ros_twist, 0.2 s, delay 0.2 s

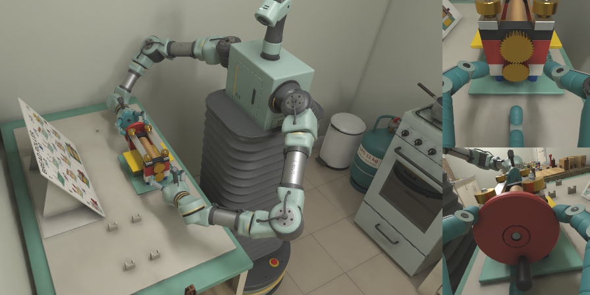R 440 -220 922, 0 100 0, 73 0 -69, 89, tips 0 -53 146, 46 26 146, -45 26 146. L 441 50 898, 0 -95 -31, -86 -15 48, 72, tips 0 44 147, 38 -22 147, -38 -22 146. Base. Camera 822 933 1847, -44 -64 -63, -86 50 9

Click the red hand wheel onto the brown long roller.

right_twist: {linear: {x: -0.001, y: 0.004, z: 0.000}, angular: {x: 0.00, y: 0.00, z: 0.00}}
right_gripper: {position: 0.075}
right_thumb: {thumb_x: 0.000, thumb_y: 0.000, thumb_z: 0.000}
right_index: {index_x: 0.000, index_y: 0.000, index_z: 0.000}
right_middle: {middle_x: 0.000, middle_y: 0.000, middle_z: 0.000}
left_twist: {linear: {x: 0.000, y: 0.000, z: 0.000}, angular: {x: 0.00, y: 0.00, z: 0.00}}
left_gripper: {position: 0.072}
left_thumb: {thumb_x: 0.000, thumb_y: 0.000, thumb_z: 0.000}
left_index: {index_x: 0.000, index_y: 0.000, index_z: 0.000}
left_middle: {middle_x: 0.000, middle_y: 0.000, middle_z: 0.000}
cmd_vel: {linear: {x: 0.000, y: 0.000}, angular: {z: 0.00}}
